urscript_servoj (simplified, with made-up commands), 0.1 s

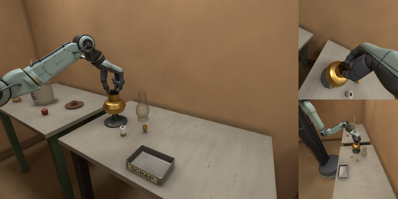R joints 0 8 109 0 -80 0, 618 23 190, 0 0 -100, 100 0 0, 26, tips 20 33 149, 31 78 150, 8 77 150, -13 48 80. Torso joints 720. Camera 212 -694 463, 63 68 -38, 73 -68 -1
servoj([-0.0067, 0.1408, 1.9057, -0.0024, -1.4016, 0.0055])
rq_move(198)
set_thumb([0.020, 0.033, 0.149])
set_index([0.031, 0.078, 0.150])
set_middle([0.008, 0.077, 0.150])
set_ring([-0.013, 0.048, 0.080])
set_torso([0.720])

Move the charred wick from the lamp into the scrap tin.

servoj([-0.0071, 0.1405, 1.9069, -0.0029, -1.4015, 0.0058])
rq_move(217)
set_thumb([0.020, 0.037, 0.149])
set_index([0.031, 0.073, 0.150])
set_middle([0.008, 0.071, 0.150])
